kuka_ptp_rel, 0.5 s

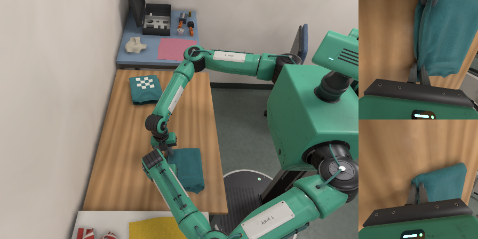R joints 82 23 -104 85 -78 77 150, 555 -62 19, -30 8 -95, -95 0 30, 7. L joints 69 26 -85 87 89 -90 -30, 551 86 19, -31 -6 -95, -95 1 31, 8. Torso joints 627. Base. Camera 566 560 999, -5 -65 -76, -100 1 5

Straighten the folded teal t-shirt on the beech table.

R: PTP_REL {A1 -0.74, A2 -0.82, A3 0.67, A4 -2.84, A5 3.20, A6 2.68, A7 -2.11}
R: GRIP(7.3)
L: PTP_REL {A1 -0.23, A2 -0.98, A3 0.37, A4 -2.46, A5 2.45, A6 -2.00, A7 -1.40}
L: GRIP(7.3)
